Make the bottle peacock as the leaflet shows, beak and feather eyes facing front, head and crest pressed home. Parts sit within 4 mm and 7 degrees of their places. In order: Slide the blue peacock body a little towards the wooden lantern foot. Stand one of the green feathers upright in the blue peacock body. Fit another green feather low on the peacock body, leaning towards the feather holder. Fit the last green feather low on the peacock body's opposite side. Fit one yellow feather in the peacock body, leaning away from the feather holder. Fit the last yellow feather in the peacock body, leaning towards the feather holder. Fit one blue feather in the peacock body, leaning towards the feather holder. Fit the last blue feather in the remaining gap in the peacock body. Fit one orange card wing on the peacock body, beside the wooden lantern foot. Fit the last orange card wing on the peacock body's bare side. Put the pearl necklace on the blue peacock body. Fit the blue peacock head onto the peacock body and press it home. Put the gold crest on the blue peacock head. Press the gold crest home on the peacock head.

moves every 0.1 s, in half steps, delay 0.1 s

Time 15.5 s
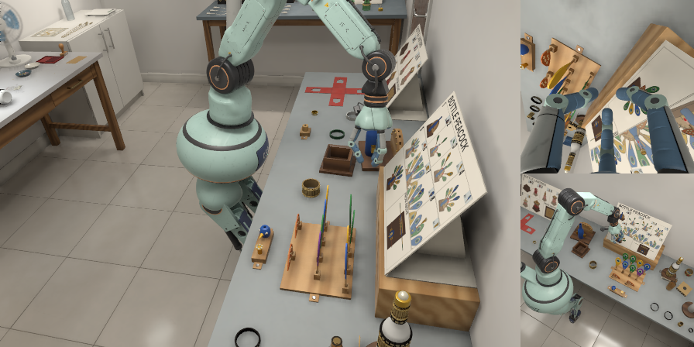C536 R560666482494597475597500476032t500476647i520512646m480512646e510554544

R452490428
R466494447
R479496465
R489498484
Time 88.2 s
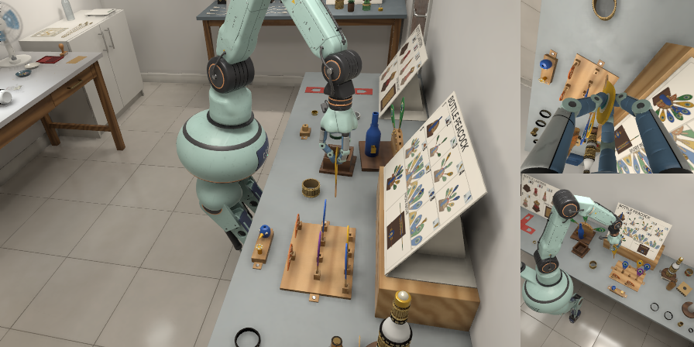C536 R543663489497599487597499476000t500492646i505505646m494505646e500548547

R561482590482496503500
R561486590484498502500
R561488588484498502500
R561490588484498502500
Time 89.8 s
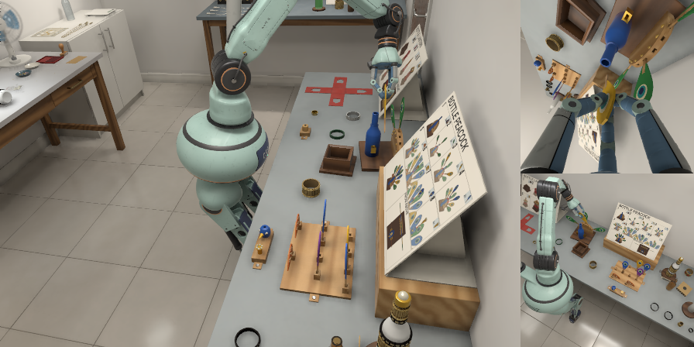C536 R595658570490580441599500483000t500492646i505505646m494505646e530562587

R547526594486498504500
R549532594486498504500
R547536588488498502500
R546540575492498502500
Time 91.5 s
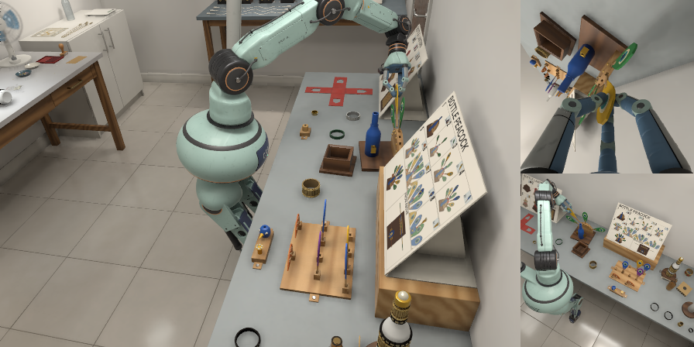C536 R613675597489572432599504488000t500492646i505505646m494505646e547594606

R498514486
R498516484
R497518482
R498518484
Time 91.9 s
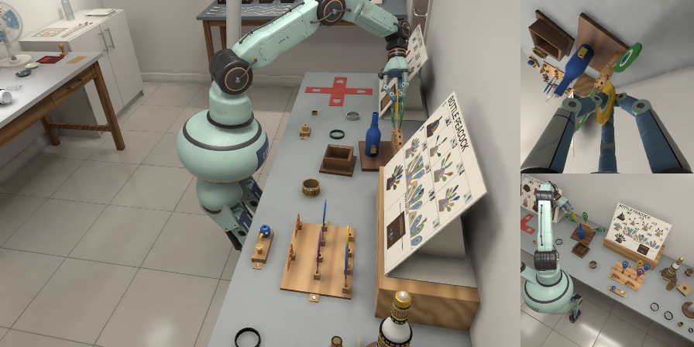C536 R612678593489572432599504487000t500492646i505505646m494505646e548594605

R498516486
R498512490
R498506492
R500504496
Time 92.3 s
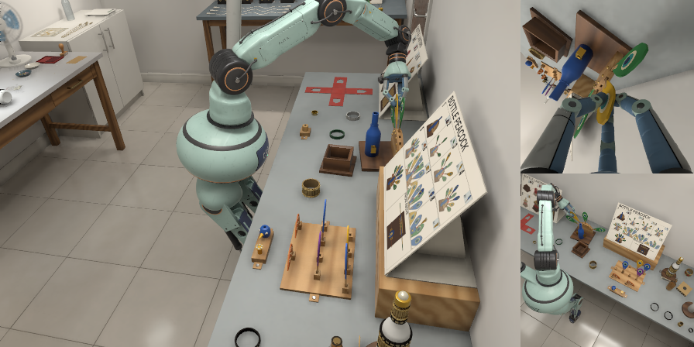C536 R612681591489572432599504488000t500492646i505505646m494505646e548594604

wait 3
Rt500511494i487491491m513492491
Rt500499500i499500500m501500500
Rt500498500i502501500m498501500
Rt500496500i503502500m497502500
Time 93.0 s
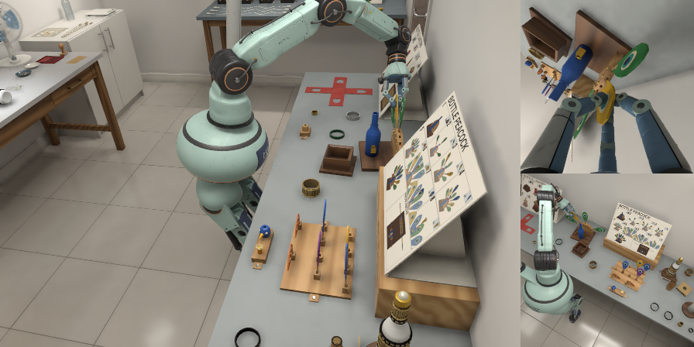C536 R612681591489572432599504488002t500490647i505506646m493506646e548594604

Rt500493499i507503499m494503499
Rt500493499i507502500m494502500
Rt500496500
hold
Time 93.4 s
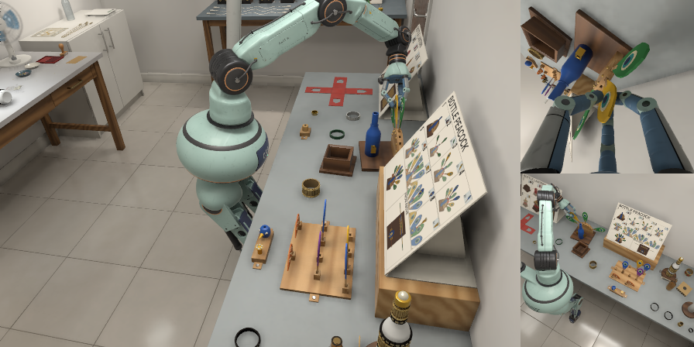C536 R612681591489572432599504487014t500484646i511508646m488508646e548594604

R502494506t500493501i508503501m492504501
R506484514m493504500
R507476520t500495500
R509470520
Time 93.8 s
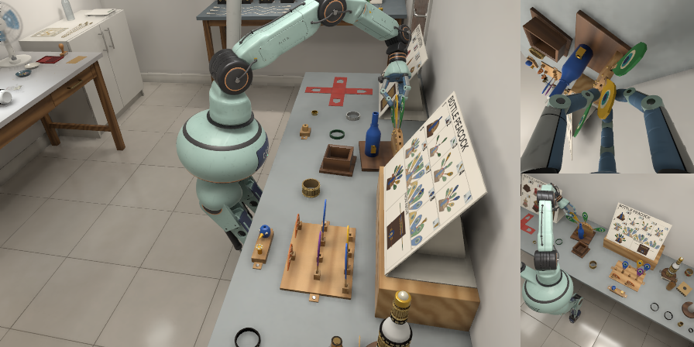C536 R612680592489572432599504488027t500478647i518511647m482511647e548594604

R508466514
R504462506
R500456498
R496448488502502500500
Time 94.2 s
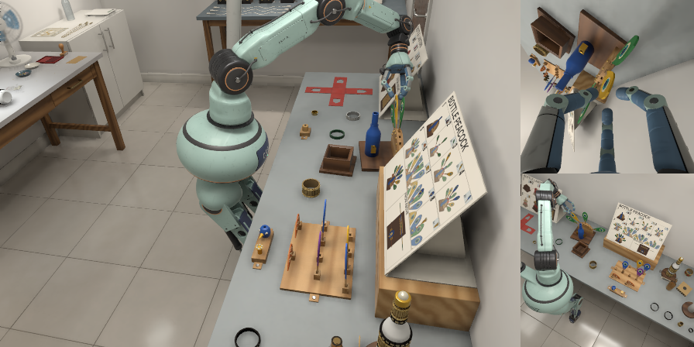C536 R614671595489572432599503488032t500476647i521512647m479512646e547592605

R487442474504502498500
R477442457506502498500
R464450439506502498500
R452466420506504498500
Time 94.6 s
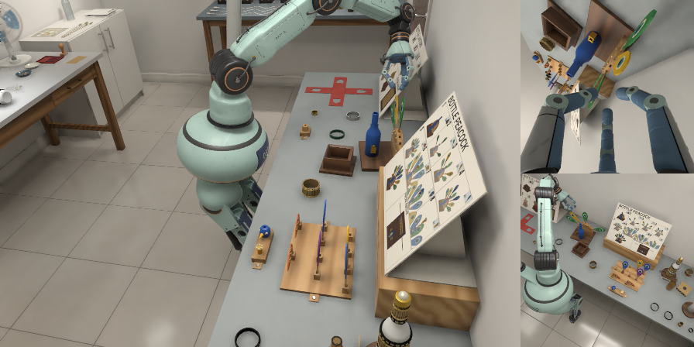C536 R610659588489575434599503487032t500476647i521512647m479512646e541578598

R447480410506504498500
R443490404508504498500
R443496404506502498500
R445500400506502498500
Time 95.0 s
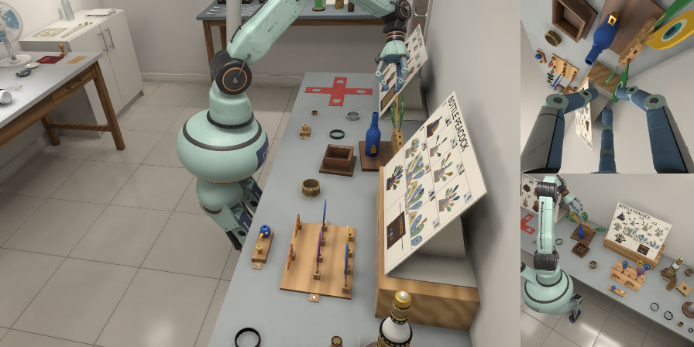C536 R599655569489578439599502484032t500476647i521512647m479512646e530563585

R449504402506504500500
R451504400504504500500
R453504400504502498500
R451506396504502498500
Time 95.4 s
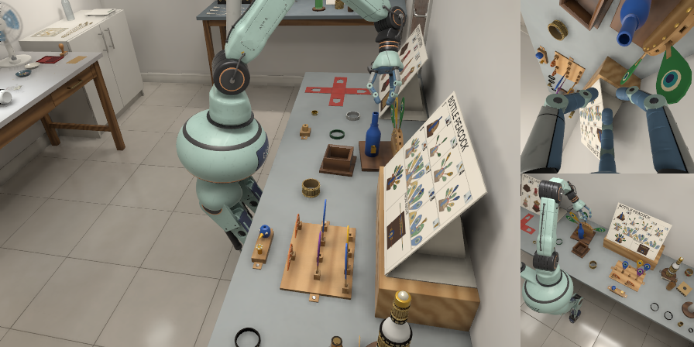C536 R589656550489580441598501483032t500476647i521512647m479512646e524557578

R453508399504502500500
R455510399504502500500
R455512399504502498500
R455512399504502498500
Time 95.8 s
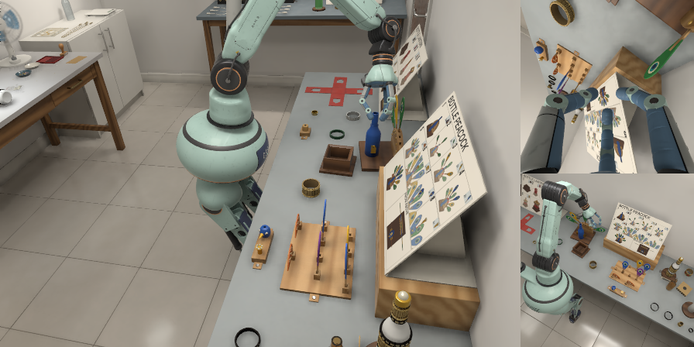C536 R578658528489582445598501481032t500476647i521512647m479512646e517552569

R455512401504502500500
R455514399504502500500
R457516399504502498500
R457518397
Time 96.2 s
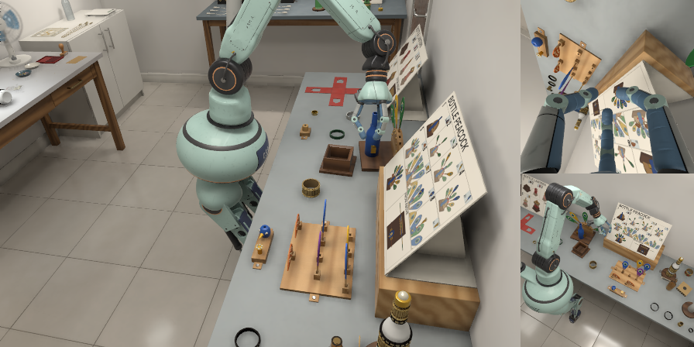C536 R567661503489585448598501480032t500476647i521512647m479512646e513551558

R459518399502502498500
R459518399504502498500
R457520399504502498500
R459522397504502500500
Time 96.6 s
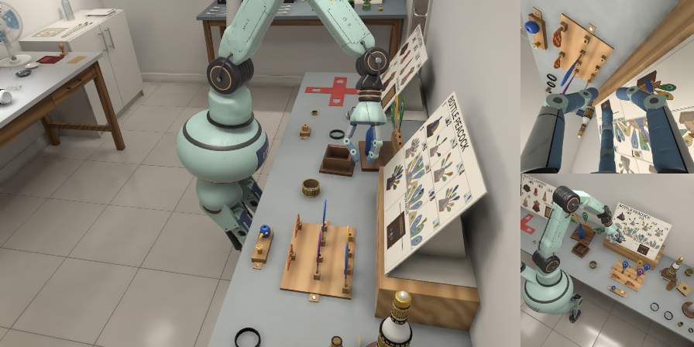C536 R559665484489586451598500478032t500476647i521512647m479512646e512552551

R459526397504502500500
R461528399504502498500
R463530401504502498500
R465532401504502498500
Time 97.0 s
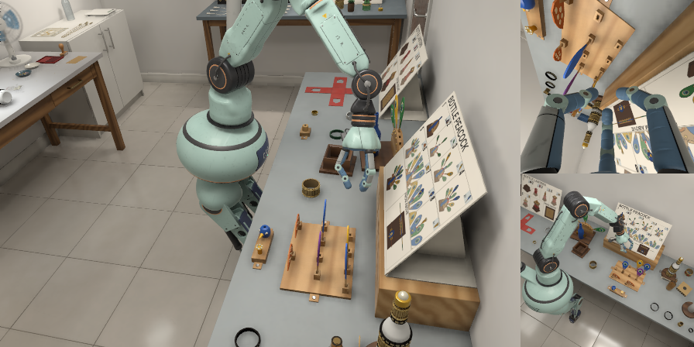C536 R550671461489588455597500477032t500476647i521512647m479512646e512558538

R469538407504502498500
R474540421
R480542437
R487542456
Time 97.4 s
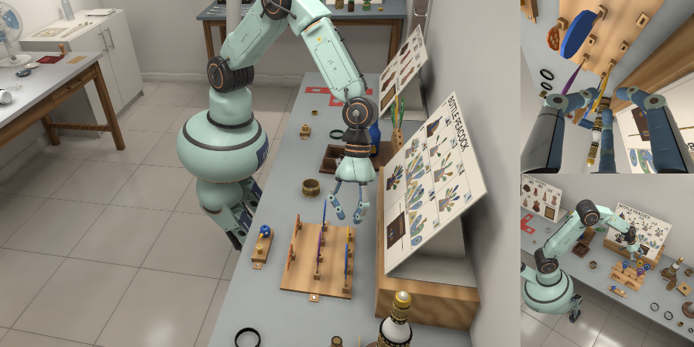C536 R543680440489590458597500476032t500476647i521512647m479512646e513569522

R493540470
R495534480
R496526488
R500512494500500500500
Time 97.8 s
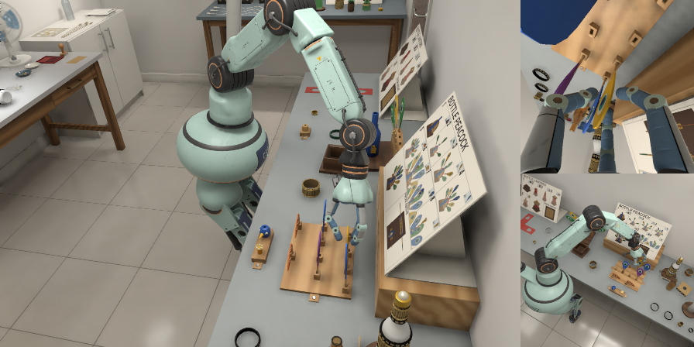C536 R541687434489590458597500475032t500476647i521512647m479512646e514573517

hold
R500498502
hold
R502500500t500503499i496498498m502499499
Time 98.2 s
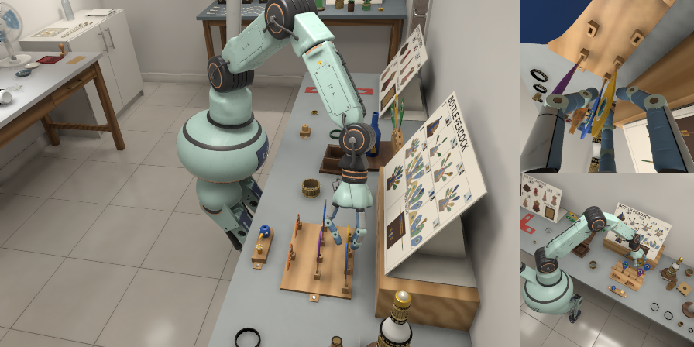C536 R541689433489590458597500475032t500476647i521512647m479512646e514575517

R506502498t500509496i488493494m511494495
R508502498t500505500i496498500m503498500
Rm501499502
Rt500500502i501501503m499500503
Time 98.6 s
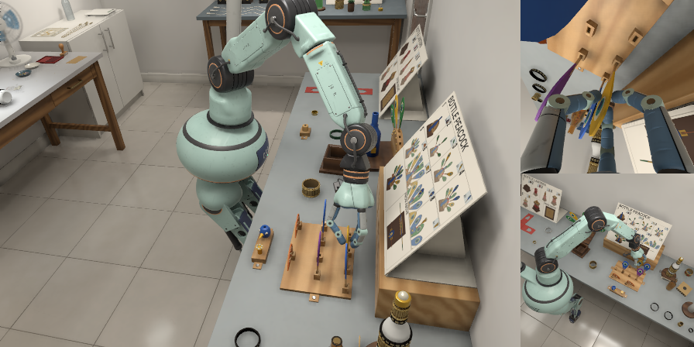C536 R542689433489590458597500475017t500483645i513507644m486509644e514575516

Rt500503501i498499501m502499501
Rt500505500i496498500m504498500
Rt500505500i496497500m505497500
Rt500505500i496497500m504497500
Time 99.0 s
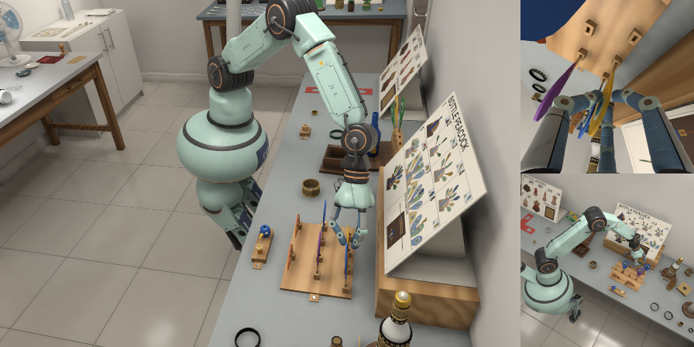C536 R542689433489590458597500476015t500486647i513508647m486508647e515575516

Rt500505500i496497500m505497500
Rt500505500i495498500m505497500
Rt500500499i499500500m505497500
Rt500499499m506496499
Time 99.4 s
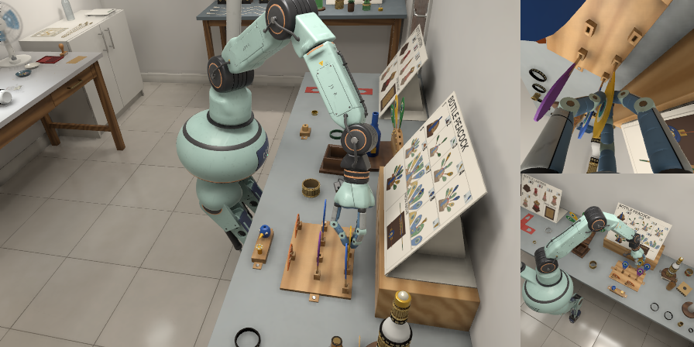C536 R542689433489590458597500475006t500489647i509506647m490506647e515575516

Rt500506497i494496496m506496496
Rt500515493i484490490m513492490
Rt500522488i476485482m520487483
R500492500t500523486i475484480m523485481
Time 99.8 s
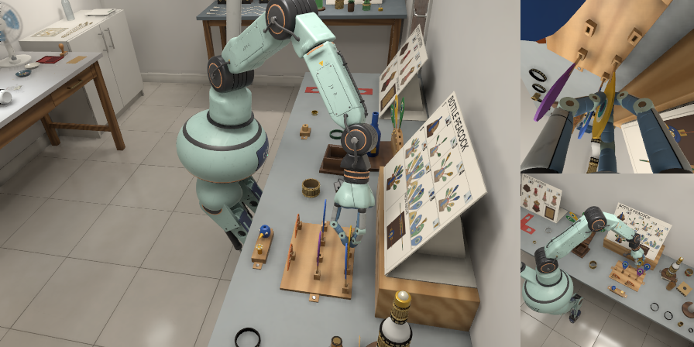C536 R542689433489590458597500475001t500490646i507505646m494505646e515575516

R500478500t500522487
R500462500t500521487i477485481m523485480
R500446500
R502442506
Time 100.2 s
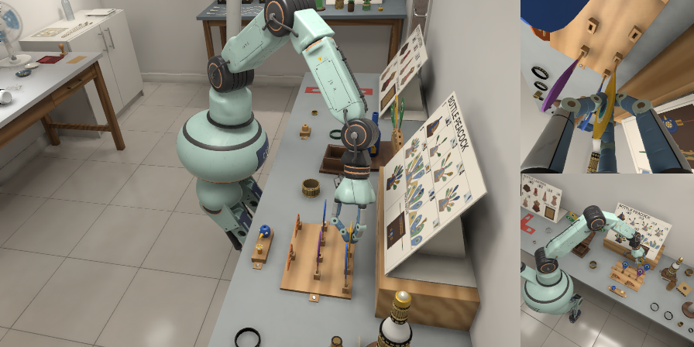C536 R542683433489590458597500475000t500492646i505505645m495504646e513571519

R506446516502500500500
R515456536508500500500
R526464559516498498500
R534472577522498497500
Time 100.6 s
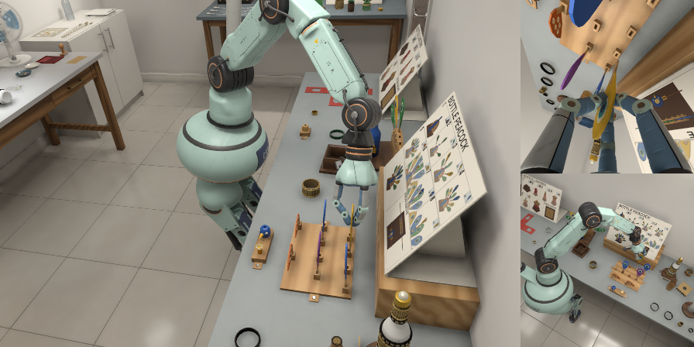C536 R543673437489591460597501476000t500492646i505505645m495504646e511566523

R539478589524498497500
R543482597524498497500
R545488599522496497500
R545492599520496497500
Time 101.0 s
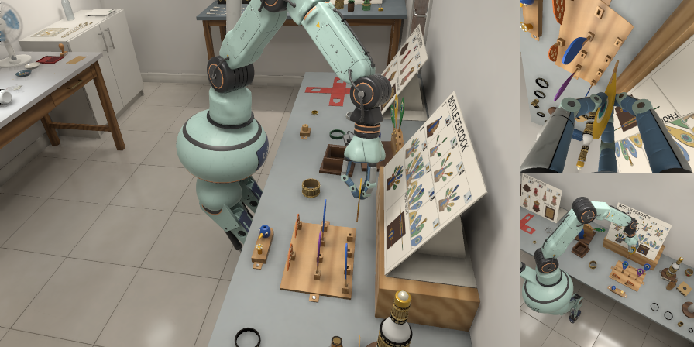C536 R553668459493597476597502478000t500492646i505505645m495504646e512560533

R545494601520498497500
R545496601522498499500
R545498597520498499500
R547500596520498497500
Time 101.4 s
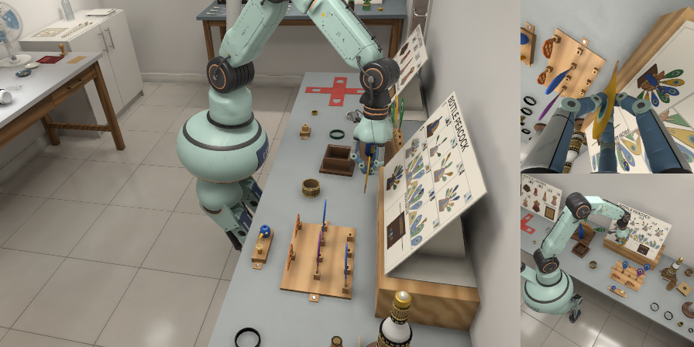C536 R562666478495599488598503480000t500492646i505505645m495504646e513558538

R549502598520498497500
R549502598520498497500
R551504596520498497500
R555506594520498495500
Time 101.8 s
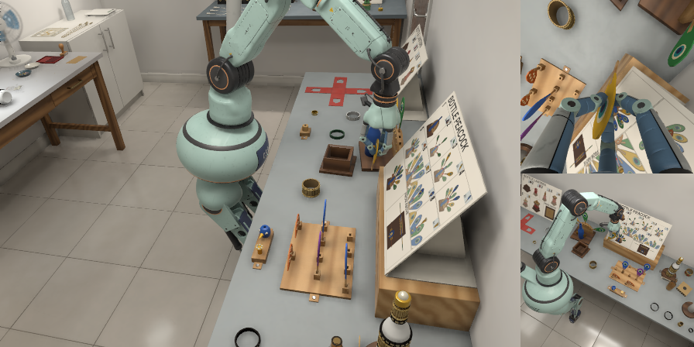C536 R573666502497600504598504482000t500492646i505505645m495504646e517557545

R559508590520498495500
R561512584522496495500
R570516576526496495500
R572520556524498495500
